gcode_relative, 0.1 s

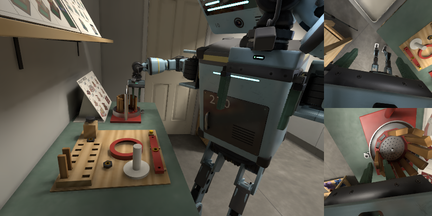R 66 -689 144, -1 -1 -100, 82 -58 0, 30. L 402 159 384, 0 0 -100, 0 -100 0, 110. Base. Camera 760 266 494, -67 -66 -34, -72 69 8

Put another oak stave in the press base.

T1 G91 G1 X4.9 Y7.8 Z16.4 A0.4 B0.0 C-1.5 S29.9
